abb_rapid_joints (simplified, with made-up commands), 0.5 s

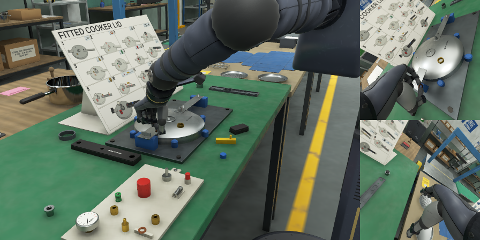R joints 92 102 -83 124 -100 64 -155, 417 -436 254, 0 0 -100, 100 0 0, 96, tips 15 -12 123, 21 106 124, 4 106 125, -13 107 122, -28 104 102. L joints 57 94 -88 121 74 -25 1, 393 368 64, 0 0 -100, -87 50 0, 3, tips 18 -33 106, 19 -59 108, 6 -45 63, -10 -43 56, -22 -42 51. Torso joints 754. Camera -138 1005 457, 53 -75 -39, -82 -58 -1
T_ROB_R: MoveAbsJ [92.1,101.7,-83.0,124.3,-100.3,63.8,-154.7], v10, fine, tool0;
T_ROB_R: g_MoveTo 96.0;
T_ROB_R: Set_thumb [14.9,-12.0,123.1];
T_ROB_R: Set_index [21.1,105.6,124.2];
T_ROB_R: Set_middle [3.9,106.3,125.3];
T_ROB_R: Set_ring [-12.5,106.7,121.6];
T_ROB_R: Set_little [-28.2,104.4,102.2];
T_ROB_L: MoveAbsJ [57.1,94.3,-88.4,121.2,73.9,-25.5,1.4], v10, fine, tool0;
T_ROB_L: g_MoveTo 3.4;
T_ROB_L: Set_thumb [17.5,-33.3,106.3];
T_ROB_L: Set_index [18.9,-58.7,107.6];
T_ROB_L: Set_middle [6.3,-44.7,62.5];
T_ROB_L: Set_ring [-10.0,-43.2,55.8];
T_ROB_L: Set_little [-21.8,-41.8,51.2];
Set_torso [754.3];

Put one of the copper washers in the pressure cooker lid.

T_ROB_R: MoveAbsJ [92.0,101.8,-83.1,124.3,-100.3,63.6,-154.7], v10, fine, tool0;
T_ROB_L: MoveAbsJ [64.0,78.3,-91.4,123.8,50.9,-37.0,30.9], v300, fine, tool0;
T_ROB_L: g_MoveTo 0.0;
T_ROB_L: Set_thumb [18.0,-38.0,103.9];
T_ROB_L: Set_index [19.2,-54.6,105.0];
T_ROB_L: Set_ring [-10.1,-43.5,55.5];
T_ROB_L: Set_little [-21.2,-41.0,51.5];
